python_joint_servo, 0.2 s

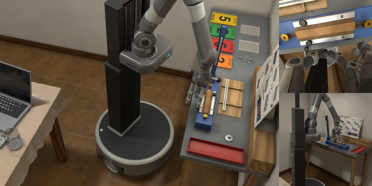R joints -39 19 -36 136 12 36 55, 425 32 112, 0 0 -100, 19 -98 0, 12, tips 0 -20 175, 30 95 176, 0 16 178, -30 95 176. Torso joints 784. Base. Camera 921 -1196 1495, -40 54 -74, 79 61 2
arm.servo_j([-0.674, 0.326, -0.631, 2.367, 0.215, 0.623, 0.960])
arm.gripper.move(0.012)
arm.move_thumb(0.000, -0.020, 0.175)
arm.move_index(0.030, 0.095, 0.176)
arm.move_middle(0.000, 0.016, 0.178)
arm.move_ring(-0.030, 0.095, 0.176)
torso.move(0.784)
base.move(0.000, 0.000, 0.000)

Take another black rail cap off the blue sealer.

arm.servo_j([-0.670, 0.371, -0.551, 2.427, 0.335, 0.507, 0.970])
arm.gripper.move(0.000)
arm.move_thumb(0.000, -0.007, 0.170)
arm.move_middle(0.000, -0.003, 0.170)
